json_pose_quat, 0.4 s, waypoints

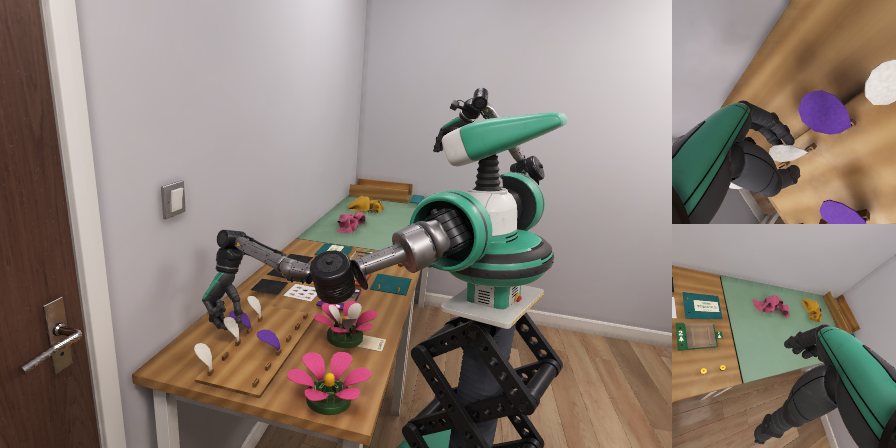R 353 -358 481, 0 1 -100, 96 -29 0, 96, tips 15 -12 123, 21 106 124, 4 106 125, -13 107 122, -28 104 102. L 475 533 74, -63 3 -78, -70 -46 55, 24, tips 15 -28 125, 24 -66 125, 7 -66 125, -10 -40 66, -21 -39 59. Base. Camera -408 1171 695, 61 -73 -30, -76 -65 5
{"right": {"position": [0.353, -0.358, 0.481], "rotation": [0.001, -0.804, -0.594, -0.004], "gripper": 0.096, "thumb": [0.015, -0.012, 0.123], "index": [0.021, 0.106, 0.124], "middle": [0.004, 0.106, 0.125], "ring": [-0.013, 0.107, 0.122], "little": [-0.028, 0.104, 0.102]}, "left": {"position": [0.475, 0.533, 0.074], "rotation": [0.164, 0.803, -0.494, -0.292], "gripper": 0.024, "thumb": [0.015, -0.028, 0.125], "index": [0.024, -0.066, 0.125], "middle": [0.007, -0.066, 0.125], "ring": [-0.010, -0.040, 0.066], "little": [-0.021, -0.039, 0.059]}, "base": [0.000, 0.000, 0.000]}

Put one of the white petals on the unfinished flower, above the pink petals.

{"right": {"position": [0.352, -0.357, 0.481], "rotation": [-0.001, -0.805, -0.594, -0.003]}, "left": {"position": [0.475, 0.533, 0.075], "gripper": 0.010, "thumb": [0.015, -0.036, 0.125], "index": [0.024, -0.058, 0.126], "middle": [0.006, -0.059, 0.125]}}
